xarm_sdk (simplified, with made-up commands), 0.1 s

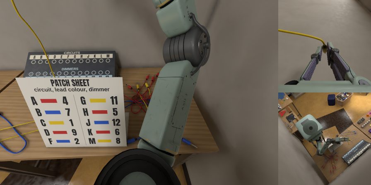R 711 250 1522, 63 76 17, -11 -13 98, 15. Base. Head -2 47. Camera 236 -2 1313, 68 -2 -73, -4 -100 0
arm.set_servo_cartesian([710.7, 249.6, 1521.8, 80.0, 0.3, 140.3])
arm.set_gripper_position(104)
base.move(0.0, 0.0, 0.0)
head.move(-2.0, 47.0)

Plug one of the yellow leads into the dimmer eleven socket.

arm.set_servo_cartesian([709.9, 266.0, 1521.6, 79.9, 0.2, 140.2])
arm.set_gripper_position(3)
